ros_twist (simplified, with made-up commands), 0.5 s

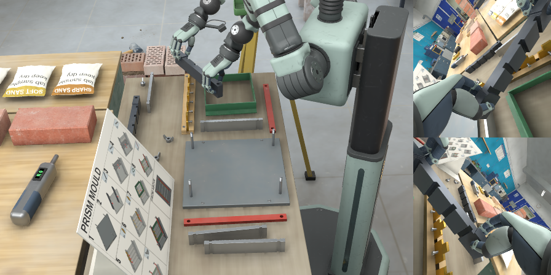R 549 -28 132, 14 23 -96, 45 85 27, 14, tips 13 23 104, 17 51 105, 5 50 105, -11 49 102. L 381 87 117, -1 -2 -100, -70 -72 2, 13, tips 13 -24 104, 16 -51 105, 3 -49 105, -11 -47 102. Base. Camera -218 1390 1065, 34 -70 -63, -91 -40 -5

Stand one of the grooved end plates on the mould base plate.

right_twist: {linear: {x: 0.000, y: -0.001, z: 0.000}, angular: {x: 0.00, y: 0.00, z: 0.00}}
right_gripper: {position: 0.000}
right_thumb: {thumb_x: 0.000, thumb_y: 0.000, thumb_z: 0.000}
right_index: {index_x: 0.000, index_y: 0.000, index_z: 0.000}
right_middle: {middle_x: 0.000, middle_y: 0.000, middle_z: 0.000}
right_ring: {ring_x: 0.000, ring_y: 0.000, ring_z: 0.000}
left_twist: {linear: {x: 0.000, y: -0.001, z: 0.001}, angular: {x: 0.00, y: 0.00, z: 0.00}}
left_gripper: {position: 0.000}
left_thumb: {thumb_x: 0.000, thumb_y: 0.000, thumb_z: 0.000}
left_index: {index_x: 0.000, index_y: 0.000, index_z: 0.000}
left_middle: {middle_x: 0.000, middle_y: 0.000, middle_z: 0.000}
left_ring: {ring_x: 0.000, ring_y: 0.000, ring_z: 0.000}
cmd_vel: {linear: {x: -0.004, y: -0.002}, angular: {z: 0.072}}
